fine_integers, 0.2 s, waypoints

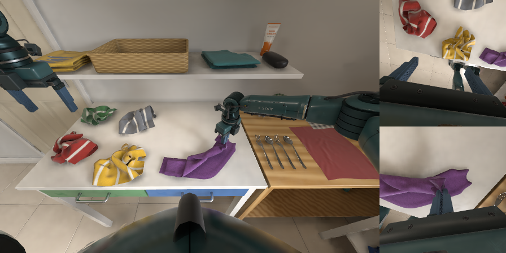R 526 -160 892, 0 0 -100, 64 -77 0, 3. L 441 406 1138, 0 0 -100, 0 -100 0, 110. Base. Head 0 43. Camera 112 0 1367, 73 0 -68, 0 -100 0
52628,-16021,89230,29485,10737,41,281,44119,40562,113798,31414,14,0,11000,0,0,0,-4,7503

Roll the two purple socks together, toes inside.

54550,-18034,87583,29121,11678,55,40,44129,40592,113787,31415,10,0,11000,53,57,6,22,7476
